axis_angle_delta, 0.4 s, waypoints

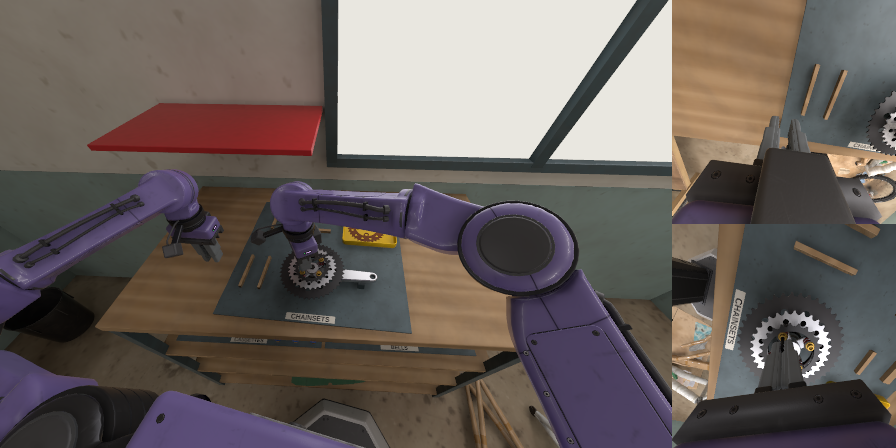R 436 170 105, 0 1 -100, 79 62 0, 4. L 398 407 123, 0 0 -100, 13 -99 0, 16. Base. Head 13 46. Camera 129 18 597, 68 15 -72, 22 -98 0

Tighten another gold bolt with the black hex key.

right position: 0.0 0.0 1.0; rotation: 0.00 0.00 1.00 4.0; gripper: 0.0
left position: 0.0 0.0 0.0
base: 0.0 0.0 0.0
head: -0.1 0.0
